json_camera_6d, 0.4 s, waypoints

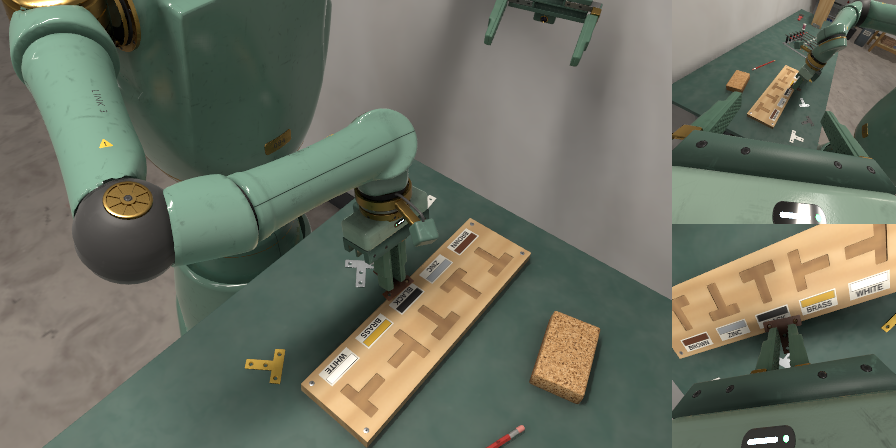R 76 71 766, 13 78 62, -74 49 -46, 13. L 276 -251 782, -40 88 -27, -91 -33 26, 110. Camera 676, 0 -68 -74
{"right": {"position": [0.076, 0.071, 0.766], "rotation": [0.662, 0.392, -0.638, -0.737, 0.492, -0.463], "gripper": 0.013}, "left": {"position": [0.276, -0.251, 0.782], "rotation": [-0.142, -0.345, -0.928, -0.907, -0.329, 0.261], "gripper": 0.110}}

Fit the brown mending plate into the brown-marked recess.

{"right": {"position": [0.184, 0.037, 0.802], "rotation": [0.731, 0.400, -0.553, -0.675, 0.540, -0.502], "gripper": 0.008}, "left": {"position": [0.275, -0.251, 0.782], "rotation": [-0.142, -0.346, -0.927, -0.907, -0.329, 0.262], "gripper": 0.110}}
